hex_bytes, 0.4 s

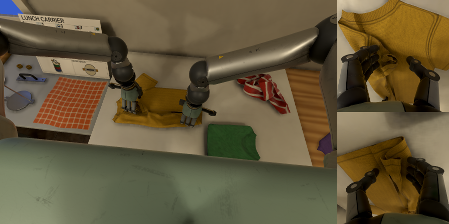R 103 649 296, 2 99 12, -32 12 -94, 63, tips 0 -41 145, 23 39 147, 0 39 147, -23 39 147. L -160 638 353, 0 100 -1, 31 1 95, 63, tips 0 41 145, 23 -39 146, 0 -39 147, -23 -39 146. Base. Head 6 64. Camera 1496, 0 90 43, 100 0 0

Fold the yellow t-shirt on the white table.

800800800800800800ACF80089B80080076380080075C8008007618007FC8017FF800800800AE580075B80080089E8008008A280080089E800800800800800800
